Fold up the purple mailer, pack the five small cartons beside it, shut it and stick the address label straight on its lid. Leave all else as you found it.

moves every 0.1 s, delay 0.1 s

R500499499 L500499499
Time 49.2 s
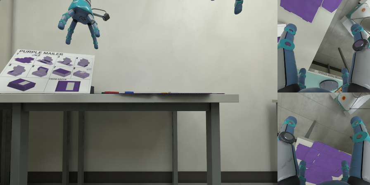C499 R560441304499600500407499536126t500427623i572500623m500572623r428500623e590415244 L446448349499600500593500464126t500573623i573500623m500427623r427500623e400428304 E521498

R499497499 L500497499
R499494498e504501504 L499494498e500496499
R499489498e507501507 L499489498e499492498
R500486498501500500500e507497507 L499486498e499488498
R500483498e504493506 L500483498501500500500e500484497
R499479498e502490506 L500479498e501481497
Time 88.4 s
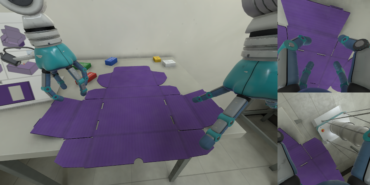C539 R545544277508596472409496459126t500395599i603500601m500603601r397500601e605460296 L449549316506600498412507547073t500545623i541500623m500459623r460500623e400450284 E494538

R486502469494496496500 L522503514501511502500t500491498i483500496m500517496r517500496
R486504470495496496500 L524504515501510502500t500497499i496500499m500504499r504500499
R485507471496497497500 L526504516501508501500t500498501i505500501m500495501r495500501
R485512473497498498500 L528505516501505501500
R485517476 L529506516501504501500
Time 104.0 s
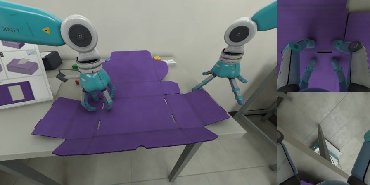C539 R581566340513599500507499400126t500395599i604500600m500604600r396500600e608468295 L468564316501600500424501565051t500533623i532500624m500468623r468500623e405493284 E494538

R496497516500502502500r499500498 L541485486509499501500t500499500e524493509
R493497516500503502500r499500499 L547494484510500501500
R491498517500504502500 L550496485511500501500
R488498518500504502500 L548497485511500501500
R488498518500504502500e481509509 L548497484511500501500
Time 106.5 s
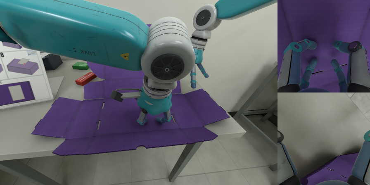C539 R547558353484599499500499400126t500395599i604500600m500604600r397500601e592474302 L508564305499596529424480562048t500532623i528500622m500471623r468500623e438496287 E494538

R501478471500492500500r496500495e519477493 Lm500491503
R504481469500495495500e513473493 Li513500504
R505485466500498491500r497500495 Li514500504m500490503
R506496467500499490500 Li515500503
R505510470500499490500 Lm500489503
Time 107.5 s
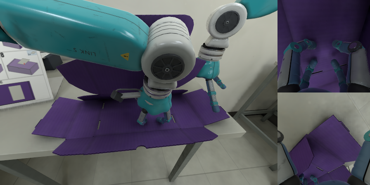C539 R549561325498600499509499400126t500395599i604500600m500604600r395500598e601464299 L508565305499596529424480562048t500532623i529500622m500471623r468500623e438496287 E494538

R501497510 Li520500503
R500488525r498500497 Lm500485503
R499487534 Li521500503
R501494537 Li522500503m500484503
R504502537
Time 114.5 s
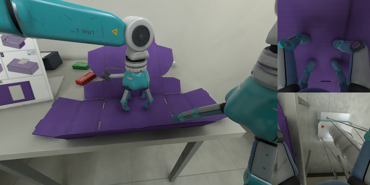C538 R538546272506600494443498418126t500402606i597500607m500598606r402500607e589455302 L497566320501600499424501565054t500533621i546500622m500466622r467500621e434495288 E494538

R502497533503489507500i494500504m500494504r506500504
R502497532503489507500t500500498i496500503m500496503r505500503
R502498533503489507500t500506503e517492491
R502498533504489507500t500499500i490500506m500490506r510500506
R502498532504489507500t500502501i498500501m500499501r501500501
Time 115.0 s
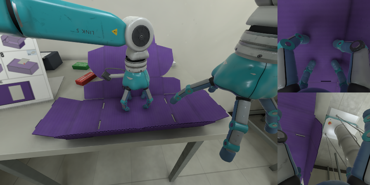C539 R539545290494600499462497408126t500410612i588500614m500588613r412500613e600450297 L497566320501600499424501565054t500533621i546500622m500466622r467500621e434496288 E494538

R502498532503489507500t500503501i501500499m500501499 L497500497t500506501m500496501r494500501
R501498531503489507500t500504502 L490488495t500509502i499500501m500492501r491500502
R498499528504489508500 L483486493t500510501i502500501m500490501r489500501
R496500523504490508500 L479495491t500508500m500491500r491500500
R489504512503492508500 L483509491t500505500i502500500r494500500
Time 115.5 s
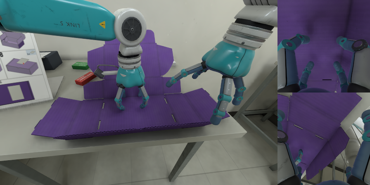C539 R539545306480598503482500402126t500412613i587500614m500588614r413500614e607450293 L492563317502600499423502564073t500543623i545500623m500457623r458500623e428494288 E494538

R480509498503495508500 L492514496
R481509492502498507500 L498511499i501500500m500499500
R491504494 L500507499
hold
hold
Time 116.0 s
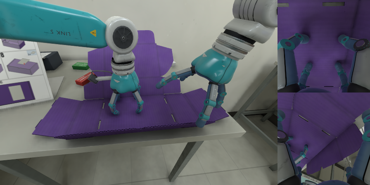C539 R532548306469595505488501401126t500412613i587500614m500588613r413500614e606455295 L489566316501600499423501564080t500547623i546500622m500453623r454500623e424496288 E494538

R500501500502500500500t500499499i502500499m500501499r498500499
R501510502508500499500t500497498i503500498m500503498r497500498 Li501500502
R501518505512499498500i503500498r497500498e495515505 Lr498500501
R500512517506499498500r498500498
R499502529497500497500
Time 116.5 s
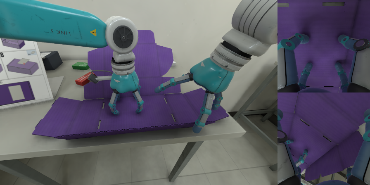C539 R532553308471595515489512401126t500410612i590500612m500590612r410500612e605459296 L489566316501600499423501564080t500547623i546500623m500453623r454500623e424495288 E494538

R498498535494500495500
R498500536496498493500
R498502535498498493500
R498503533498499493500m500498501 Lr497500500
R499504521495499495500 Lr497500501
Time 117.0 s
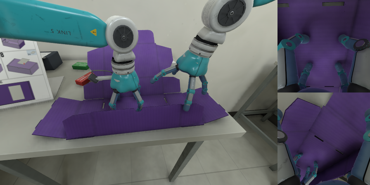C539 R532554326481598507491506401126t500410611i590500612m500593610r409500611e595456300 L489566316501600499423501564080t500547623i546500623m500453623r454500623e424495288 E494538

R499506509493499497500 Li502500502
R500507502491500498500m500497502 Li503500502r499500501
R499506499492500499500m500497502
R497502491495499503500
R495498483499498507500m500496502e512499496 Li503500501
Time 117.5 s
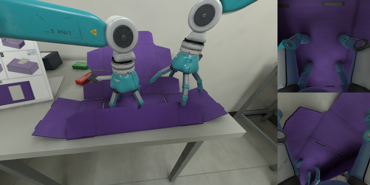C539 R531557328485599494493493401126t500410611i590500612m500592611r409500611e590462303 L489566316501600499423502564080t500547623i546500623m500453623r453500623e424495288 E494538

R494496480503497511500e517497494 Li503500501r498500500
R493495480504496513500e521498492 Li504500501
R494496480503496514500e522501491
R495496481501496515500t500503502
R496498484500495515500m500501500
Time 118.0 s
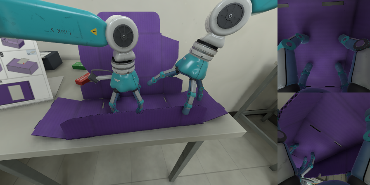C539 R528554318464593497500496400126t500408610i590500612m500588612r409500611e599461299 L489565316501600499423502564080t500547623i546500623m500453623r454500623e424495288 E494538

R498499490499495514500
R499500495499497509500t500503502 Li504500501
R499500498
hold
Rt500504503m500499500 Li505500501
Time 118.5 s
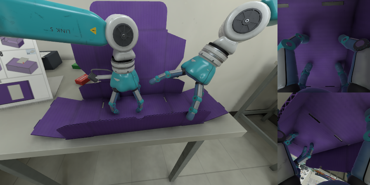C539 R527554315449586494506497400126t500408610i590500612m500591612r409500611e608467295 L489565316501600499423501564080t500547623i546500623m500453623r454500623e424495288 E494538

Rt500503502i497500502m500497502r504500503
R499500501499498500500t500504503i493500504m500493504r508500505
R499501503499497502500i495500504m500495504r506500504 Lr497500501
R499502503499498505500t500503502i498500501m500497502r503500501
R499502501499499507500t500501501i501500499m500500501r499500499
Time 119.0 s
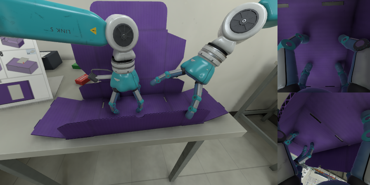C539 R526554316447585492508496400126t500409610i586500615m500588613r415500615e609469295 L489565316501600499423501564080t500547623i546500623m500453623r454500623e424495288 E494538

R500503500499500507500i502500498m500500499r497500498
R500503500499500507500i503500498 L499504498t500496500i498500501m500504500r503500500
Rt500501501m500500499r497500499 L499487498t500495500i495500501m500505500r505500500
R501505500i502500499m500501500r498500499 L500466499t500495500i495500500m500505500r505500500
Rt500499500r498500499 L498452500501503500500t500496500m500504500r505500500
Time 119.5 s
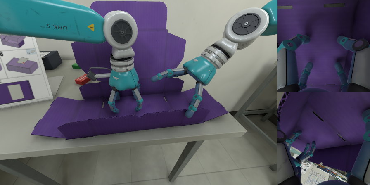C539 R526553316441580492508496400126t500409610i587500613m500588612r412500613e613473292 L488561316501600499423502564073t500543623i543500624m500457623r456500623e423494288 E494538

Ri503500498 L494454498501506501500t500497500i496500500m500505500r504500500
Ri504500498 L488467495502511501500t500497499i496500499m500505499r505500499
Rt500501500 L484481494502515501500t500498500i497500500m500503500r503500500
Rt500503501m500496502r501500500 L481491493502516502500t500500501i501500500m500499500r499500500
Rt500503502i502500499m500495503r502500501 L481496493502516502500t500501500r499500500
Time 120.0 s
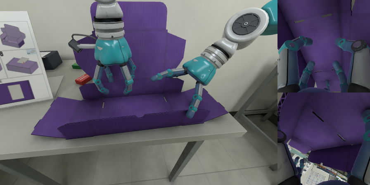C539 R526553316441580492508496400126t500407610i587500614m500591611r411500613e613473292 L483544314500600502436498577063t500539623i538500623m500462623r462500623e415483290 E494538

Rt500503502 L481498493503517502500t500501500r499500500
Rm500498502 L481498493503517502500
Rt500501501m500499501 L481498493502517502500
Rr499500500 L480498494502516502500
Ri503500498 L478498494503516501500
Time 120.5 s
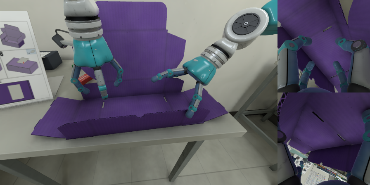C539 R526553316441580492508496400126t500409610i587500614m500589612r413500614e613473292 L472543310498600507463492593066t500540623i540500623m500460623r461500623e405480288 E494538

Rm500499500r499500499 L476500494504516501500
L469504496505514502500
L463508499505511502500e468493483
L458512502506506502500e468497480
L461513504506502501500e472501480
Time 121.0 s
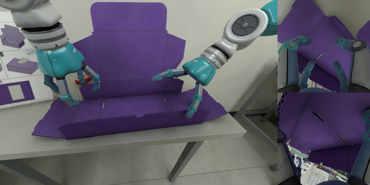C539 R526554316441580492508496400126t500408610i587500613m500589612r412500613e613474292 L455546308498599516487483598066t500540623i540500623m500460623r461500623e390478281 E494538

L475509503
L492502502
L500500501500500501500
hold
L500500502
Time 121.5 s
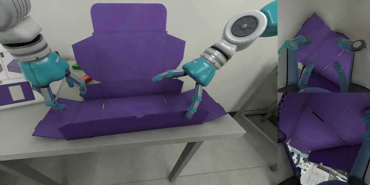C539 R526554316441580492508496400126t500408610i587500613m500589612r411500613e612474292 L447550310498598521488479597066t500540623i540500623m500460623r461500623e382479275 E494538

L500503510502500500500
L500507520503500501500
L500509524503500501500
L503510523503499500500
L511510516
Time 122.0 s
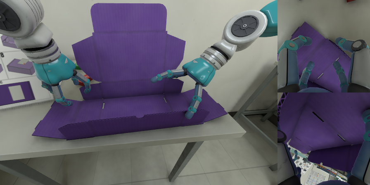C539 R526554316441580492508496400126t500408610i587500613m500589612r411500613e612474292 L447553318497597524488475596066t500540623i540500623m500460623r461500623e384481277 E494538

L519508507
L518504493498500500500
L511500482495500500500
L509498478493500499500
L512497479493500499500
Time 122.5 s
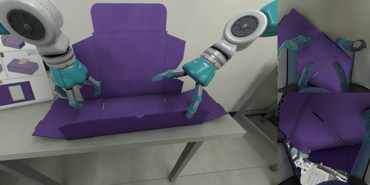C539 R526554316441580492508496400126t500408610i587500613m500589612r411500613e613474292 L453556316497598521488479597066t500540623i540500623m500460623r461500623e390484280 E494538

L517496482493500499500
L521496485493501499500
L524497491494501499500t500498500
L526498497495500499500e522500511
L526498503
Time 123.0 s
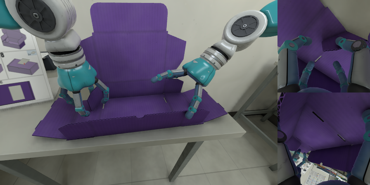C539 R526554316441580492508496400126t500409611i587500613m500589612r411500613e613474292 L464555308499600509488491599066t500540623i540500623m500460623r461500623e395486283 E494538

L524499508
L521500514501500501500
L517497515503500501500
L509484506505501500500
L498471493505501500500t500501500
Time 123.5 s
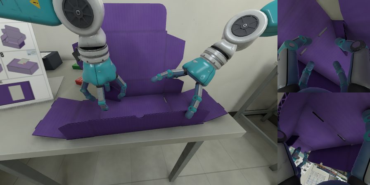C539 R526554316441580492508496400126t500408610i587500613m500589612r411500613e612474292 L474554313498599510487490599065t500538623i540500623m500460623r461500623e407485287 E494538

L482473478506500501500
L471481468506500501500t500501500
R500505499 L464488463507500501500
L464494463506500501500
L472508472503500501500
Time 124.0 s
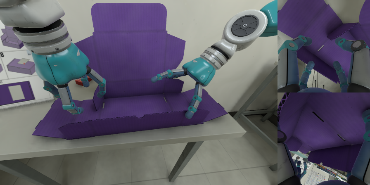C539 R526554316441580492508496400126t500408610i587500613m500589612r411500613e613474292 L462543299497597523488477597066t500539623i540500623m500460623r461500623e394479283 E494538

L482524483
L491533492498500500500
L496534498497500500500e498519495
L497522510e502509499
L497509519501500500500e502500501
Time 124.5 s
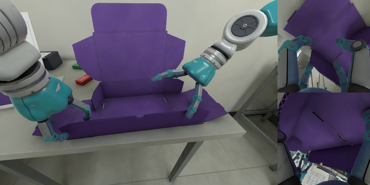C539 R526554316441580492508496400126t500408610i587500613m500589612r411500613e613474292 L454557293497598521488478597066t500539623i540500623m500460623r461500623e386486277 E494538

L499501515e501498501
L499499507e501500500
L500499502
Lm500502500
hold
hold
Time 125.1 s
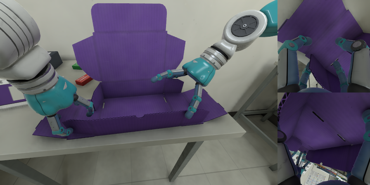C539 R526554316441580492508496400126t500408610i587500613m500589612r411500613e612474292 L454558298497597523488477597067t500539623i540500623m500459623r461500623e386486277 E494538

Lm500503501
L501500501
hold
Lm500503500
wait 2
L503498511502500501500
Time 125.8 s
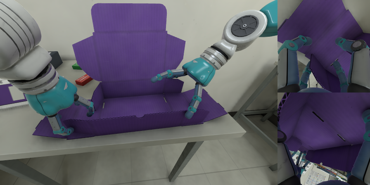C539 R526554316441580492508496400126t500408610i587500613m500589612r411500613e612474292 L454558298497597523488477597066t500539623i540500623m500460624r461500623e386486277 E494538

L506497522504500501500m500502499
L512494524506500501500
L516492520506500501500m500502499
L520489514505500500500
L523488509504500500500
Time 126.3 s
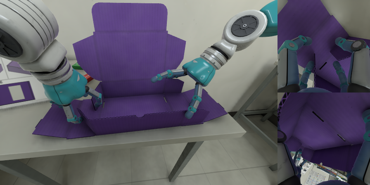C539 R526554316441580492508496400126t500408610i587500613m500589612r411500613e613474292 L458556307496595530489470595066t500539623i540500623m500460623r461500623e392486281 E494538

L525489504
L526492500
L526495496496500499500
L525496493492500499500
L516484495491499499500m500499500e513489507
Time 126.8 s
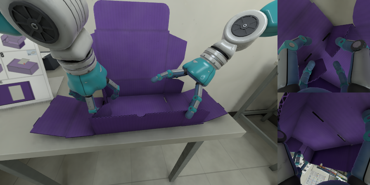C539 R526554316441580492508496400126t500408610i587500613m500589612r411500613e613474292 L471552309496595531489469594063t500540623i540500623m500463623r461500623e403486286 E494538

L503471499493498499500t500501500i501500500m500497500r499500500e500481504
L488473501495493498500m500496501
L478484500495487498500t500502500i502500500m500496501r498500500
L473492500495484498500
L472497500495483497500t500502500i502500500m500498500r498500500
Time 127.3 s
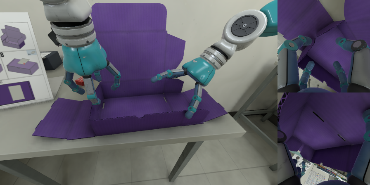C539 R526554316441580492508496400126t500408610i588500613m500589612r411500613e612474292 L470542307496598519478481596067t500540623i541500623m500460623r460500623e401480286 E494538

L472499500496483497500r498500500
L472500499496483498500t500502500i502500500m500498500r497500500
L472499499496483498500r498500500
L472499499495483498500t500502500i502500500m500497500r498500500
L471499500495483498500t500502500i502500500
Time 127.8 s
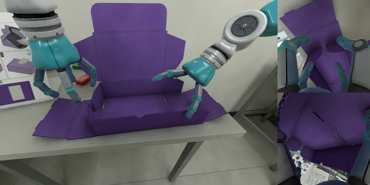C539 R526554316441580492508496400126t500408610i588500613m500589612r411500613e612474292 L455542306496599510448490585072t500543623i543500623m500457623r457500623e388481280 E494538

L470500500496483498500t500502500i503500500r498500500
L465504499496483498500i502500500m500498500
L461509498496485498500t500501500
L457517497497489498500
L457523496499494499500e476502473
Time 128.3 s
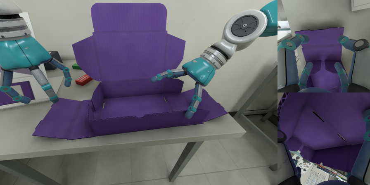C539 R526554316441580492508496400126t500408610i588500613m500589612r411500613e612474292 L437544306499600501424499565077t500545623i545500623m500455623r455500623e375481269 E494538

L457528495e479502474
L460527495
L476516497
L491505499
hold
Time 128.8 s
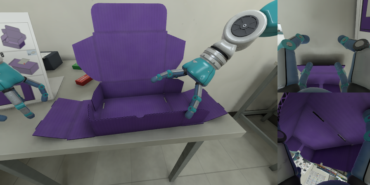C539 R526554316441580492508496400126t500408610i588500613m500589612r411500613e613474292 L417557303500600500421500561078t500545623i545500623m500454623r455500623e366482257 E494538

hold
R501506499t500502501i501500500m500498501r501500501 L501509500
R501507499t500504502i497500502m500495503r505500503 L501518501
Rt500504503i496500503m500495504 L502521501
Rt500504503i495500503m500494504r505500503 L503518501
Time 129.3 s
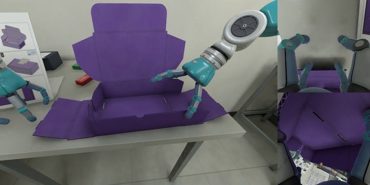C539 R526554316441580492508497400126t500409611i587500613m500588613r413500613e612474293 L417561304500600500421500561078t500545623i545500623m500454623r455500623e366484257 E494538

R500507499 L506510501
Rr503500502 L508502501500500497500
Ri496500503 L507497501501500492500
L506494501502500487500r499500500
L508492501502500484500
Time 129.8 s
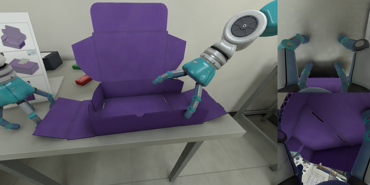C539 R526555316441581492508497400126t500411612i586500614m500586614r418500617e612474293 L419565304505600500421504561077t500545623i545500623m500455623r455500623e367488257 E494538

L510491502502500484500r498500500
L515493503502500485500
L520494504502500485500
L527496504502500486500
L531497504502500486500
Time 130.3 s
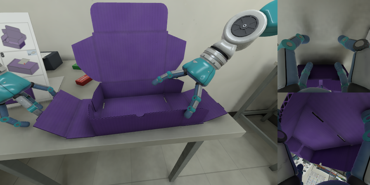C538 R526555316441581492508497400126t500411612i586500614m500586614r419500617e612474293 L427562305533594504425524562078t500545623i545500623m500454623r455500623e363489252 E494538

L531498504502501484500
L529499504502501482500
L526499504502500482500
L524499503503500482500m500499500r498500501
L522499503503500481500m500498500r497500501
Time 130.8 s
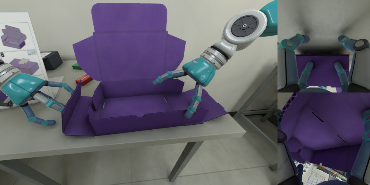C538 R527555316442581492508497400126t500411612i586500614m500587614r419500617e613474293 L442561307560580507435543563076t500545623i545500623m500456623r455500623e366497250 E494538

L519499503502500482500m500497500
L513497502501500488500m500497500
L508495501501500493500m500498500r499500500
L504496501m500499500
Lm500501500
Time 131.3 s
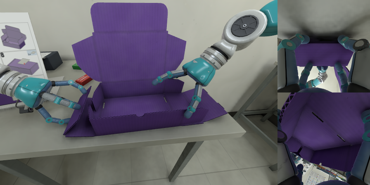C539 R526555316441581492508497400126t500411612i586500614m500586614r419500617e612473293 L451559308579561510448556565078t500546623i546500623m500454623r454500624e368506246 E494538

hold
Lr500500499
L503498501
L508491501
L514483502500500501500r501500500
L521477503499500506500
